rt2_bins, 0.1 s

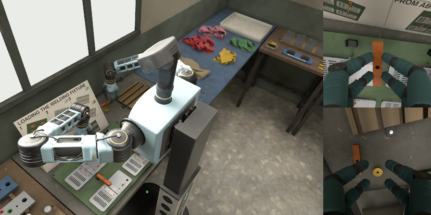R 514 -185 69, 0 0 -100, -98 21 0, 25, tips 19 -21 131, 19 21 131, -19 21 131, -19 -21 131. L 380 150 89, 0 0 -100, 11 -99 0, 11, tips 19 14 130, 19 -13 131, -19 -13 131, -19 14 131. Base. Camera -289 628 1139, 34 -62 -70, -82 -57 10

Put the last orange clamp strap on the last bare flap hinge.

0 137 128 128 128 128 128 198 128 128 128 128 128 128 128 128 128 128 128 128 128 128 128 128 128 128 255 128 128 128 128 128 128 128 128 128 128 128 128 128 128 128
